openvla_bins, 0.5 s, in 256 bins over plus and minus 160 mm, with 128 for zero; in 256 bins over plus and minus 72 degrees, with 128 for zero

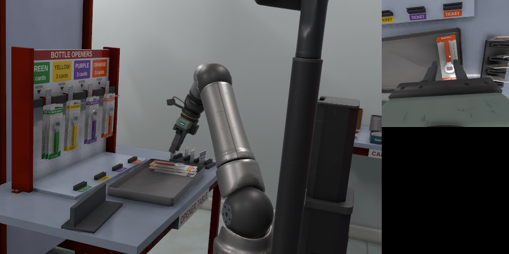R -58 77 1676, -41 88 23, 29 -11 95, 40. Base. Camera 1279, 7 -98 -19

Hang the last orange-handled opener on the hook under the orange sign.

132 128 132 132 125 126 93 128 128 128
